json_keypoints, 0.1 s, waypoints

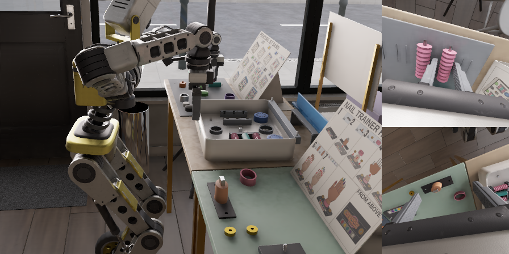R 295 -360 265, 0 0 -100, 0 100 0, 110. L 397 641 25, 0 0 -100, 99 15 0, 33. Base. Camera 260 -1531 740, 2 91 -42, 100 0 4
{"right": {"points": [295.0, -359.4, 385.2, 294.9, -424.5, 265.3, 295.0, -294.5, 265.1]}, "left": {"points": [397.9, 641.0, 144.7, 423.8, 645.0, 24.6, 371.0, 636.9, 24.9]}, "base": [0.0, 0.0, 0.000]}

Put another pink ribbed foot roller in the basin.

{"right": {"points": [296.0, -358.9, 384.9, 295.9, -424.0, 265.0, 295.9, -294.0, 264.8]}, "left": {"points": [398.0, 641.3, 145.6, 415.5, 644.1, 25.5, 379.5, 638.6, 25.7]}}
